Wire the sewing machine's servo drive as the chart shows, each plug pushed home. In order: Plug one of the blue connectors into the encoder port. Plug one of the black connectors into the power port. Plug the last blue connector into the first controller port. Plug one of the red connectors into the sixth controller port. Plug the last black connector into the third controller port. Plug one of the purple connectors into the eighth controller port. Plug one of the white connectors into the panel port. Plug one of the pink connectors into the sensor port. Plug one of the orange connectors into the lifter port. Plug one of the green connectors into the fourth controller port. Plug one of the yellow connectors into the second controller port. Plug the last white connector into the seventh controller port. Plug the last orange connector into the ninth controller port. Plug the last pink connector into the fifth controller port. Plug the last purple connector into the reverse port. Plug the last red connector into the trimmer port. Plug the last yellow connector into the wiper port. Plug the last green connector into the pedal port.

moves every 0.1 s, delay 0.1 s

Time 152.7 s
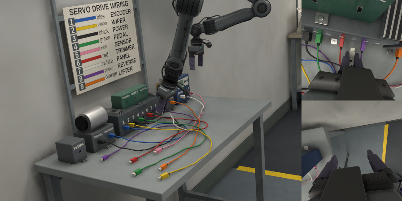C515 R553614819491600504555501584094e644539800 L496634691465591524557500582017e534513624

L498500501
L499500500
hold
hold
L496500501
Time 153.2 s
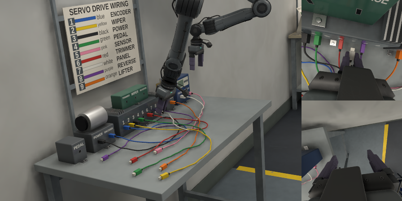C515 R553614819492600504555501584094e644539800 L495635691465591524557500582017e533514625

L493501502
L492501503
L493500504
L493500504
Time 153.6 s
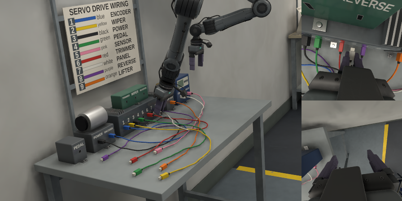C515 R553614819492600504555501584094e644539800 L493635692465591524557500582017e533515626

L494500504
L494499505
L493499506
L493499505
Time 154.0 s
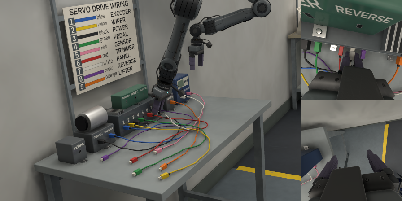C515 R553614818492600504555501584094e644539800 L490635693466591524557500582017e532515627

L494499505
L494499504
hold
hold
L492500505502500503500
